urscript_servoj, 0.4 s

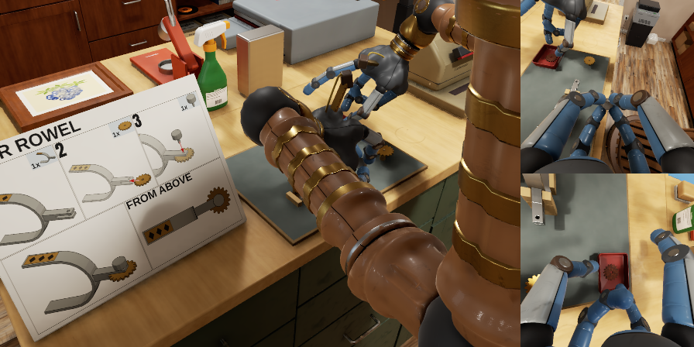R joints 34 10 -23 79 33 -76 22, 670 -247 977, 29 43 -86, 80 -60 -3, 51, tips 0 -35 179, 109 0 179, 1 36 179, 26 0 113. L joints 15 -16 -25 103 42 -76 65, 446 -80 1042, 12 -76 -64, -49 -61 62, 15, tips 0 18 179, 17 0 179, 0 -17 178, -18 0 179. Torso joints 736. Camera -65 438 1572, 67 -41 -62, -51 -86 0
servoj([0.5869, 0.1668, -0.4097, 1.3779, 0.5764, -1.3260, 0.3876]) # right
rq_move(188) # right
set_thumb([0.000, -0.035, 0.179]) # right
set_index([0.109, 0.000, 0.179]) # right
set_middle([0.001, 0.036, 0.179]) # right
set_ring([0.026, 0.000, 0.113]) # right
servoj([0.2632, -0.2736, -0.4301, 1.8035, 0.7383, -1.3204, 1.1375]) # left
rq_move(235) # left
set_thumb([0.000, 0.018, 0.179]) # left
set_index([0.017, 0.000, 0.179]) # left
set_middle([0.000, -0.017, 0.178]) # left
set_ring([-0.018, 0.000, 0.179]) # left
set_torso([0.736])

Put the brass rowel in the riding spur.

servoj([0.6747, 0.2123, -0.3867, 1.2624, 0.7609, -1.5846, -0.1285]) # right
rq_move(190) # right
set_middle([0.001, 0.035, 0.179]) # right
set_ring([0.026, 0.000, 0.114]) # right
rq_move(255) # left
set_thumb([0.000, 0.007, 0.173]) # left
set_index([0.003, 0.001, 0.172]) # left
set_middle([-0.001, -0.005, 0.172]) # left
set_ring([-0.002, 0.002, 0.170]) # left
